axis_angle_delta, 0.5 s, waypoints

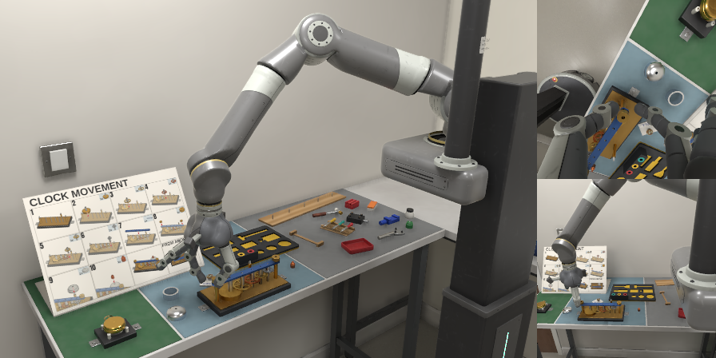R 281 593 959, 3 2 -100, 86 50 4, 25, tips 0 -24 175, 30 125 157, 0 23 178, -30 124 157. Camera -691 1082 1599, 78 -53 -34, -56 -83 0

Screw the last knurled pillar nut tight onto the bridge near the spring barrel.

position: 0.8 -1.8 0.1; rotation: -0.48 0.87 0.01 1.8; gripper: 2.8; thumb: 0.0 -0.2 0.0; index: 0.0 0.0 0.0; middle: 0.0 0.0 0.0; ring: 0.0 0.0 0.0
